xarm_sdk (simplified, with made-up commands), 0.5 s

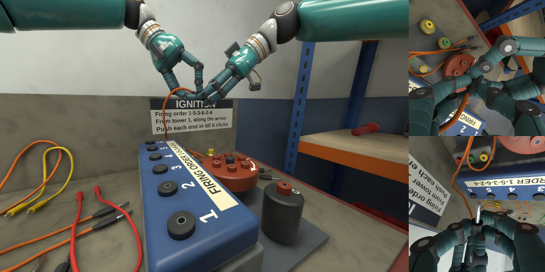R 574 -35 1089, 16 74 -65, -96 -5 -28, 9, tips 0 -14 145, 12 11 147, -12 13 147. L 570 -16 1102, -6 -64 -76, -40 -69 61, 4, tips 0 7 142, 12 -15 145, -12 -13 145. Base. Head -4 13. Camera 201 -7 1072, 97 -7 -23, -7 -100 0
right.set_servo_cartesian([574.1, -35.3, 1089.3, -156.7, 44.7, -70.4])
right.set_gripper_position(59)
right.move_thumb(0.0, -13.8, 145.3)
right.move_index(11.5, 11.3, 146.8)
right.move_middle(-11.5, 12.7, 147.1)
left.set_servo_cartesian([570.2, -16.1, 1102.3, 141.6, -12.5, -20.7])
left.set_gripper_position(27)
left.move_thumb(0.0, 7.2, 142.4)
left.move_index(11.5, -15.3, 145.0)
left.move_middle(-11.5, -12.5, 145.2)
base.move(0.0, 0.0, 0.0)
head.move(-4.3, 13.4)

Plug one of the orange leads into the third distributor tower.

right.set_servo_cartesian([573.9, -32.7, 1090.7, -156.4, 45.0, -70.2])
right.set_gripper_position(94)
right.move_thumb(0.0, -17.6, 145.5)
right.move_index(11.5, 14.8, 146.9)
right.move_middle(-11.5, 16.3, 147.1)
left.set_servo_cartesian([569.5, -18.7, 1101.2, 141.6, -12.5, -20.8])
left.set_gripper_position(0)
left.move_thumb(0.0, -10.4, 132.8)
left.move_index(11.5, -0.5, 138.7)
left.move_middle(-11.5, 4.4, 137.7)
